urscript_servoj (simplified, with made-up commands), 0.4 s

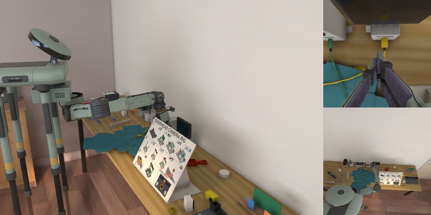R joints 69 107 -89 99 100 -71 -161, 789 -139 109, 32 6 -95, 22 -98 1, 0. Torso joints 581. Base. Camera 363 -1717 796, 22 92 -31, 97 -24 0
servoj([1.1986, 1.8639, -1.5557, 1.7361, 1.7459, -1.2312, -2.8045])
rq_move(255)
set_torso([0.581])
set_base([0.000, 0.000, 0.0000])

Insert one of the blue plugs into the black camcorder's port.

servoj([1.2767, 1.8760, -1.4039, 2.0940, 1.5818, -1.2893, -2.2556])
rq_move(185)
set_torso([0.582])
set_base([0.000, 0.000, 0.0002])
